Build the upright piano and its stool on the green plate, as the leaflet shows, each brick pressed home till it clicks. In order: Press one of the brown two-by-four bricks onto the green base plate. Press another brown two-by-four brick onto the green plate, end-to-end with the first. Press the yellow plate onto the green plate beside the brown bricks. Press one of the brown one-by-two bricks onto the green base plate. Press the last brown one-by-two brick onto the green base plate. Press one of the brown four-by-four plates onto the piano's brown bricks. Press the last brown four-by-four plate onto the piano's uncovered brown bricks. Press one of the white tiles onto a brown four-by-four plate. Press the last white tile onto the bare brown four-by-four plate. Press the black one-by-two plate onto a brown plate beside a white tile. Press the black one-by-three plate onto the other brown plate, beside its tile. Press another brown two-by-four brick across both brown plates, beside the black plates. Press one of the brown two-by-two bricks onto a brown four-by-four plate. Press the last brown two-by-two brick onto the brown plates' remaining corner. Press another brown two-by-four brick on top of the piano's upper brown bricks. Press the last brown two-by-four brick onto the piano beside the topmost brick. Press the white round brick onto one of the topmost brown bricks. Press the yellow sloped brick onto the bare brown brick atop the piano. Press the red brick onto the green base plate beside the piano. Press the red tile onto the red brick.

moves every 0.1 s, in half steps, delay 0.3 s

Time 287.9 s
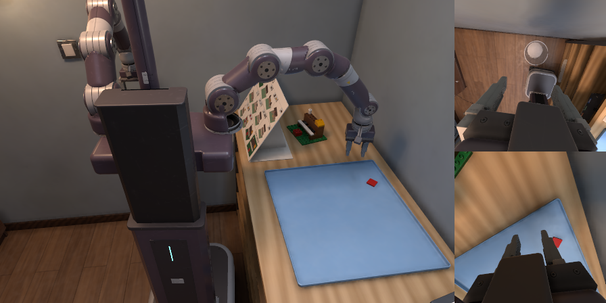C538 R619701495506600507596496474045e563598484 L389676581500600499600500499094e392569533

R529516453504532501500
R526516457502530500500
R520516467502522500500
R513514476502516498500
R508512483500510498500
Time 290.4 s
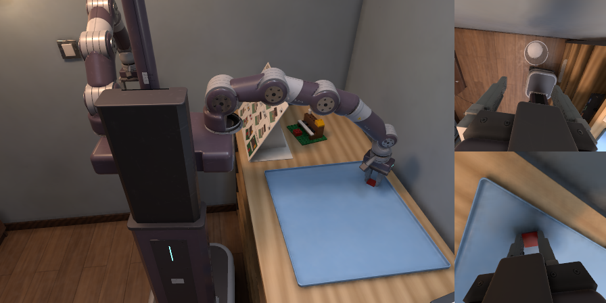C538 R632719476508599509573500432031e569624472 L390676581500600499600500499094e392569533

hold
hold
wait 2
R489478514500496500500
R477458530500492500500
R461450553500484500500
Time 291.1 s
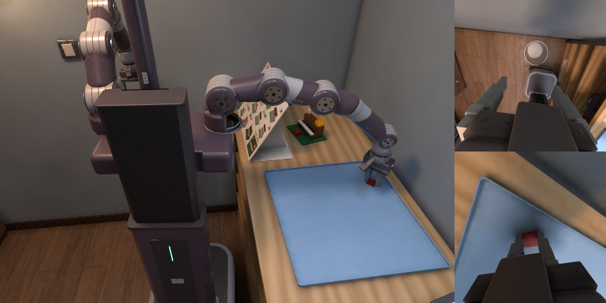C538 R632719475508599509573500432031e569624472 L389676581500600499600500499094e392569533

R446456574500476502500
R438460584498470502500
R438466586498468502500
R437468588500466502500
R437470588502466502500
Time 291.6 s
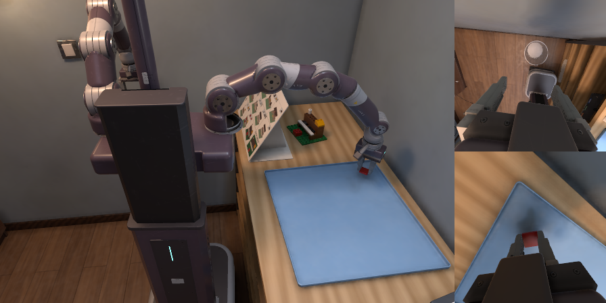C538 R625711487508599509580499440031e567609478 L389676581500600499600500499094e392569533

R435470588502462502500
R438472586500462502500
R438474586500462502500
R438476586502462502500
R438478586502462502500
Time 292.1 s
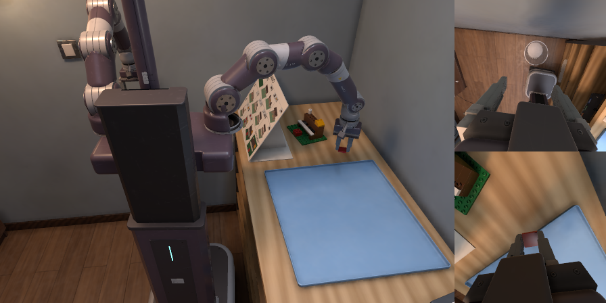C538 R608703511504599510595499469031e559595493 L390676581500600499600500499094e392569533

R437478588502464502500
R437476590502466502500
R437478588504468501500
R442482583504472501500
R447488572502476500500
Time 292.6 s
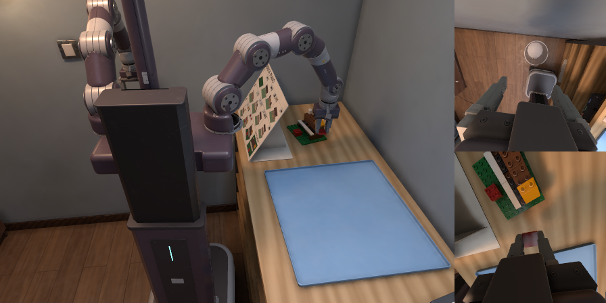C538 R591697535500600509600500503031e550588507 L390676581500600499600500499094e392569533

R458492558502482500500
R468496544502486500500
R477504528502492500500
R486508515502496500500
R495504505
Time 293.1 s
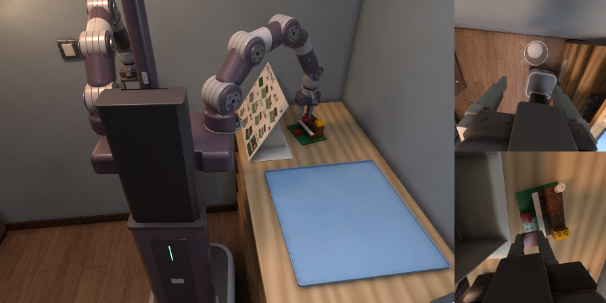C538 R577694556497599510596500527031e542586518 L389676581500600499600500499094e392569533

R498500502
hold
hold
R498512498
R498530498
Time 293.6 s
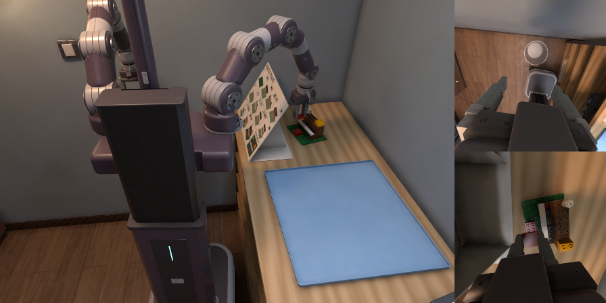C538 R574695560496599511595500531031e541588521 L389676581500600499600500499094e392569532

R498546498
R497552497
R498546500
R498534500500498498500
R498522498
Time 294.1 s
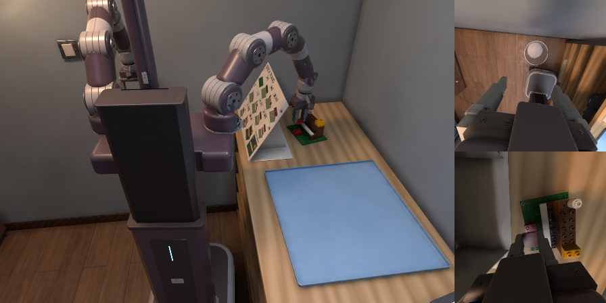C538 R574703560496599510595501531031e542592522 L389676581500600499600500499094e392569533

R497512497
R497504497
hold
R498498498
hold
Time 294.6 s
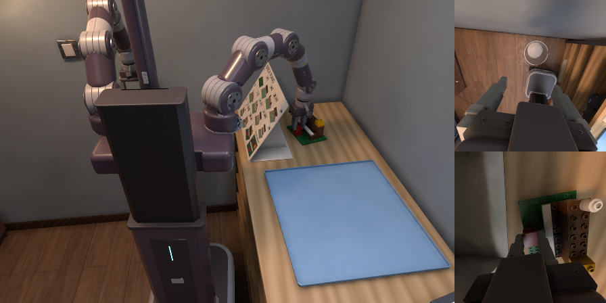C538 R573711560496599511595500532031e544599524 L389676581500600499600500499094e392569532

hold
R498500498
R498504498
R498506498
R498508500
R498508500
R498508500
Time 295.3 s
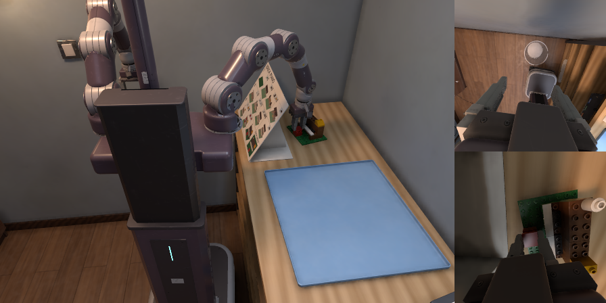C538 R573712560496599510595500532031e544600524 L389676581500600499600500499094e392569533

R498512500
R498516500
hold
hold
R498504498
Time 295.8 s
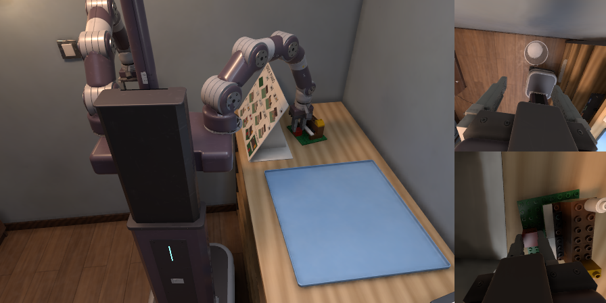C538 R573714560497599511595500532031e544602524 L389676581500600499600500499094e392569533

R498498498500500500510
R498496498500500500508
hold
hold
R498492498
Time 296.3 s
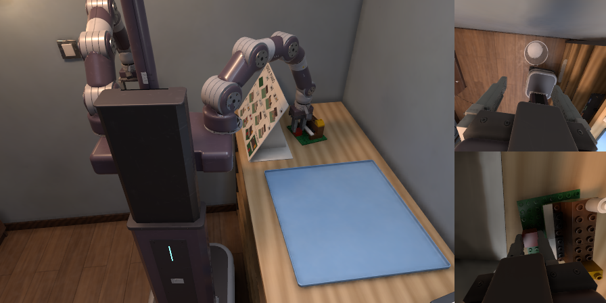C538 R573714560497599511595500532033e544602524 L389676581500600499600500499094e392569533

R498472498
R499446496498500500500
R504422484496500499500
R509410469494500499522
R518410449492500498500
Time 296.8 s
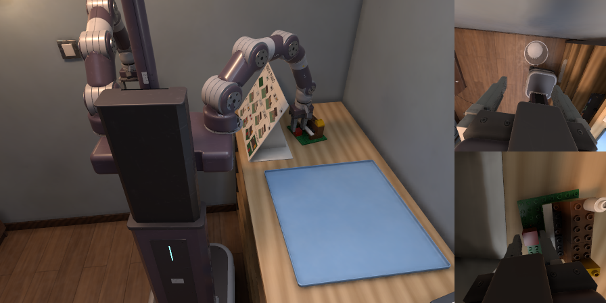C538 R573712560496599511595500532039e544600524 L390676581500600499600500499094e392569532

R525418434490500498533
R529428427490500498500
R529436425492500498508
R525450434492500498500
R519464445
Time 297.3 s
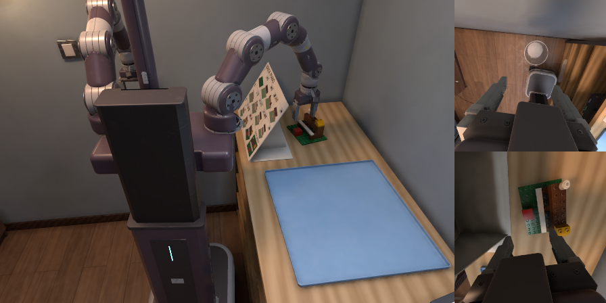C538 R577690550499600506595500532086e541582516 L389676581500600499600500499094e392569533

R513476462
R507486477
R503492488498500500500
hold
R498498498
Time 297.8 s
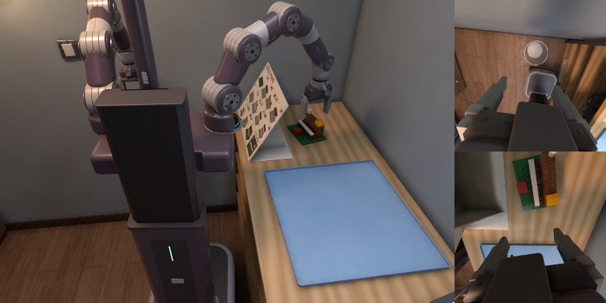C538 R584678535500600501595500532094e540574506 L389676581500600499600500499094e392569533

hold
hold
hold
hold
hold
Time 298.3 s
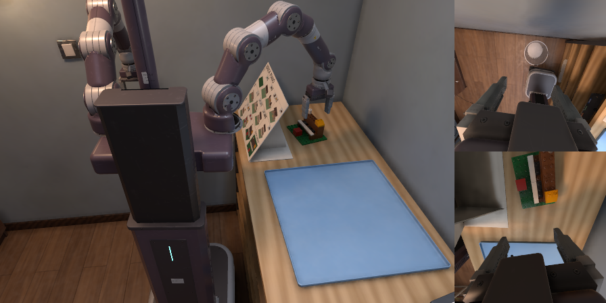C538 R584677533500600500595500532094e541573506 L389676581500600499600500499094e392569533

hold
hold
hold
hold
hold
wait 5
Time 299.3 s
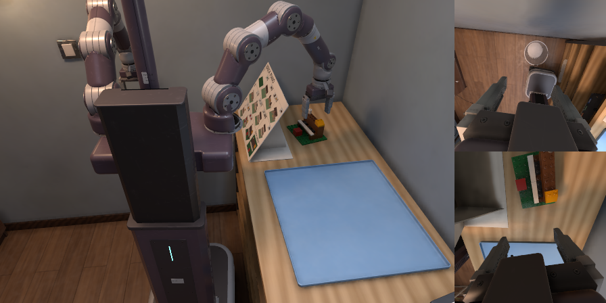C538 R584677533500600500595500532094e541573506 L389676581500600499600500499094e392569533

hold
hold
hold
hold
hold
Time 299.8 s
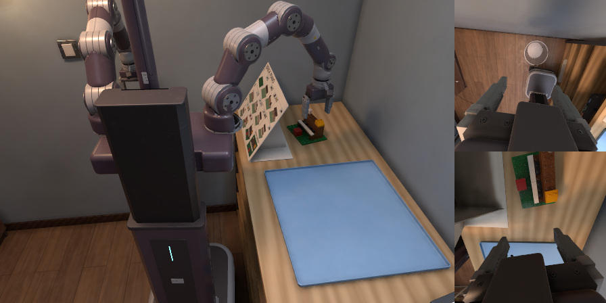C538 R584677533500600500595500532094e541573506 L389676581500600499600500499094e392569533

done
